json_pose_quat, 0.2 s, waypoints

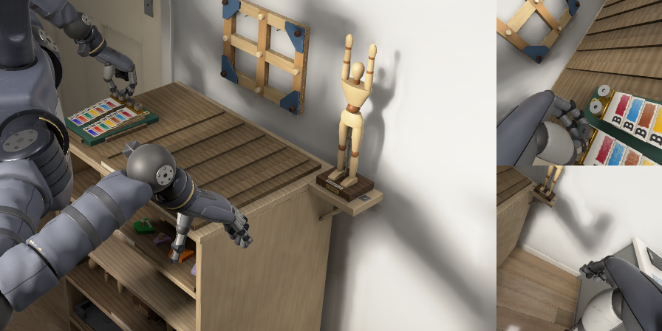R 341 -359 257, 0 0 -100, 94 34 0, 96, tips 15 -12 123, 21 106 124, 4 106 125, -13 107 122, -28 104 102. L 286 585 75, 1 0 -100, -100 9 0, 6, tips 13 -36 123, 24 -64 126, 5 -50 121, -10 -42 56, -22 -41 51. Base. Camera 126 -1454 1109, 21 82 -53, 97 -23 4
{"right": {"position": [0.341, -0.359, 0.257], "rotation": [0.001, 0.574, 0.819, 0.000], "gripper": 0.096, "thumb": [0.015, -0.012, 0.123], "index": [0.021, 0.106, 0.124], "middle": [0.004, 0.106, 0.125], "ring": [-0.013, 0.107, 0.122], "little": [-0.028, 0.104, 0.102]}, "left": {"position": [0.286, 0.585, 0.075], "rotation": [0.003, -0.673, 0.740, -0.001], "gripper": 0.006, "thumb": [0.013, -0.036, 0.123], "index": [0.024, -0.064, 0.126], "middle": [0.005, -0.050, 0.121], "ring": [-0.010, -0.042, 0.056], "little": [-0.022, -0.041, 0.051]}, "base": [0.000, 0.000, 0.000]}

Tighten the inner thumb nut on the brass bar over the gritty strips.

{"right": {"position": [0.341, -0.360, 0.257]}, "left": {"position": [0.287, 0.581, 0.074], "rotation": [0.001, -0.656, 0.755, 0.000], "gripper": 0.000, "thumb": [0.017, -0.069, 0.106], "index": [0.020, -0.039, 0.116], "middle": [0.006, -0.049, 0.120], "ring": [-0.011, -0.043, 0.056], "little": [-0.021, -0.041, 0.051]}}
